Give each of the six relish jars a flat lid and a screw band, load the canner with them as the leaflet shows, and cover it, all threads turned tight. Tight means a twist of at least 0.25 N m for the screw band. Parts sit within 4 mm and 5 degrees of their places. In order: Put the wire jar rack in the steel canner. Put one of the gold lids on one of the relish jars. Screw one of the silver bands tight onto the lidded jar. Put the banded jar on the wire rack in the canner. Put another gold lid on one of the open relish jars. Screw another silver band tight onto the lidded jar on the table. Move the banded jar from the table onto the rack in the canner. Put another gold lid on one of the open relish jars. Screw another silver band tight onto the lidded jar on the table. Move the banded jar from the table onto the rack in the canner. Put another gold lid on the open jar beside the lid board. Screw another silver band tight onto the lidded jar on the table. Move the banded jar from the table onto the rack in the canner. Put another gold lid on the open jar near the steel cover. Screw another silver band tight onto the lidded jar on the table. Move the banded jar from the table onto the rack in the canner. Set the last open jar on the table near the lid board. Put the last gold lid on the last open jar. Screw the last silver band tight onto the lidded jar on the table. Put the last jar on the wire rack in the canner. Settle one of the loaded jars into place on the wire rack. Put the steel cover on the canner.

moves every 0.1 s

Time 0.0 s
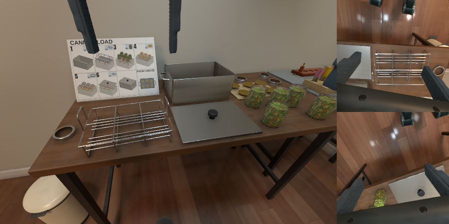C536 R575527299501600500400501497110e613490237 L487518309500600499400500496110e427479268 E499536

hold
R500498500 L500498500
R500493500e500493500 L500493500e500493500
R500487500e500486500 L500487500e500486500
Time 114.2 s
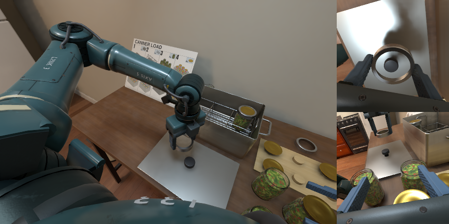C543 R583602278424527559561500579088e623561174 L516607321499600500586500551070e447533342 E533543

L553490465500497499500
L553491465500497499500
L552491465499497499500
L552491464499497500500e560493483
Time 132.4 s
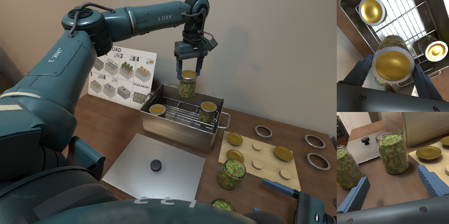C543 R568622287424527559561500579088e619580185 L520575379500600500408500461071e455527342 E533543

L500498500
L501501500
L503505499
L505514498
L506525498
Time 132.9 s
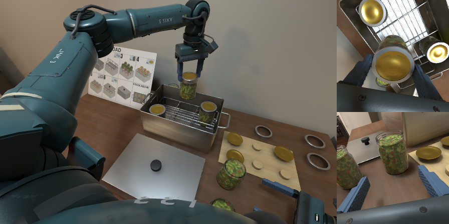C543 R568622287424527559561500579088e619580185 L521578379500600500408500461071e456528342 E533543

L504534498
L502537499
L500539500
L500539500
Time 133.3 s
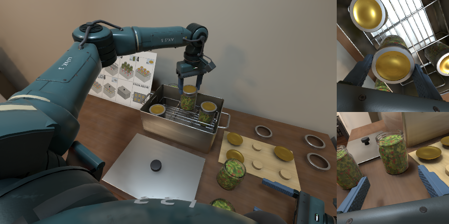C543 R568622287424527559561500579088e619580185 L522595378500600500408500461071e456535343 E533543

L500535500
L500527499
L500518499
L500510499
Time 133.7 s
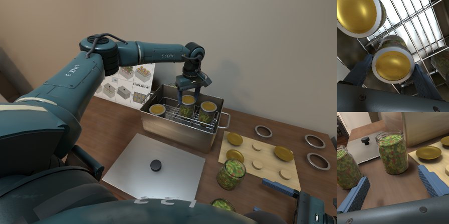C543 R568622287424527559561500579088e619580185 L522608378500600500408500461071e457541343 E533543

L500503500
hold
hold
L500497500
L500495500
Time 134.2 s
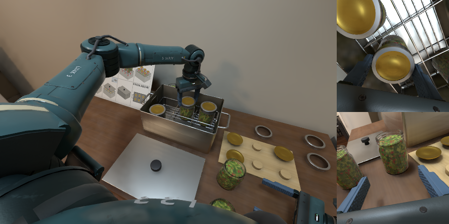C543 R568622287424527559561500579088e619580185 L522609378500600500408500461071e457542343 E533543

L499496500
L497498500
L497500501
L499501500e500498500
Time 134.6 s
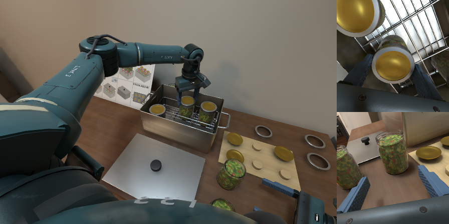C543 R568622287424527559561500579088e619580185 L521608378500600500408500461071e456542343 E533543

L500501500e501498500
Le501498500
hold
hold
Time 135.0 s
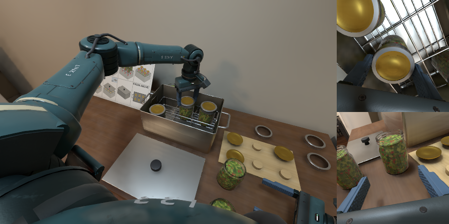C543 R568621287424527559561500579088e619580185 L521609378500600500408500461071e456541343 E533543

L500500500500500500510
L500500500500500500509
hold
hold
L500500499
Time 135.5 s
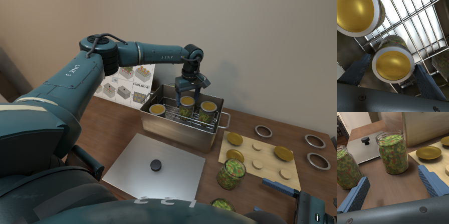C543 R568621287424527559561500579088e620580185 L521608378500600500408500461080e456541344 E533543

R503497497 L500495499
R508492493 L500487500
R517483487 L503475494499499498500
R525472480 L506464484497497494500
